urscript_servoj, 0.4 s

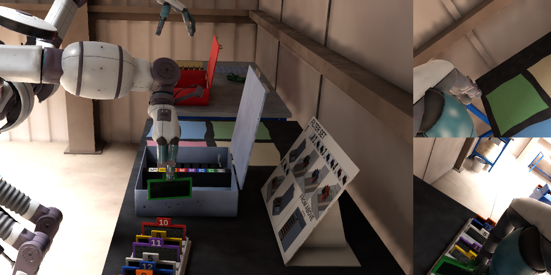R joints 6 120 25 93 -103 93 -73, 701 -662 1053, 1 -5 -100, -1 -100 5, 0, tips 21 48 153, 25 68 155, 9 56 79. L joints 21 131 40 103 111 -68 39, 686 306 1282, 0 0 -100, -100 0 0, 119, tips 21 13 152, 30 -130 154, 6 -130 154. Torso joints 303. Base. Camera 745 -1747 1535, 4 94 -34, 100 -3 3
servoj([0.1052, 2.0951, 0.4417, 1.6224, -1.7917, 1.6277, -1.2656]) # right
rq_move(255) # right
set_thumb([0.021, 0.048, 0.153]) # right
set_index([0.025, 0.068, 0.155]) # right
set_middle([0.009, 0.056, 0.079]) # right
servoj([0.3648, 2.2795, 0.6940, 1.7997, 1.9361, -1.1817, 0.6751]) # left
rq_move(0) # left
set_thumb([0.021, 0.013, 0.152]) # left
set_index([0.030, -0.130, 0.154]) # left
set_middle([0.006, -0.130, 0.154]) # left
set_torso([0.303])
set_base([0.000, 0.000, 0.0000])

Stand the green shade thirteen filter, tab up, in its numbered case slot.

servoj([0.1093, 2.0995, 0.4802, 1.7340, -1.8127, 1.5277, -1.3590]) # right
set_thumb([0.025, 0.065, 0.147]) # right
set_index([0.028, 0.051, 0.148]) # right
servoj([0.3644, 2.2790, 0.6932, 1.8018, 1.9347, -1.1804, 0.6767]) # left
set_torso([0.304])
set_base([0.000, 0.000, 0.0003])
